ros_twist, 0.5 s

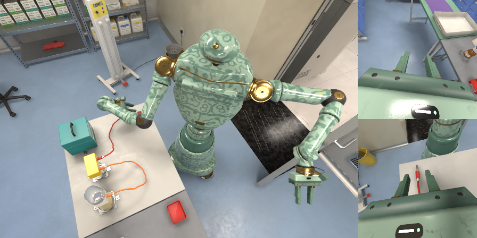R 111 -466 88, -51 54 -66, 73 69 0, 40. L 463 520 306, 78 26 -57, 31 -95 0, 40. Base. Camera 774 18 1162, -53 -13 -84, -29 96 4

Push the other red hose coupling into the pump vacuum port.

right_twist: {linear: {x: -0.025, y: 0.006, z: -0.052}, angular: {x: 0.01, y: -0.01, z: -0.18}}
right_gripper: {position: 0.040}
left_twist: {linear: {x: 0.000, y: 0.000, z: 0.000}, angular: {x: 0.00, y: 0.00, z: 0.00}}
left_gripper: {position: 0.040}
cmd_vel: {linear: {x: 0.000, y: 0.000}, angular: {z: 0.000}}
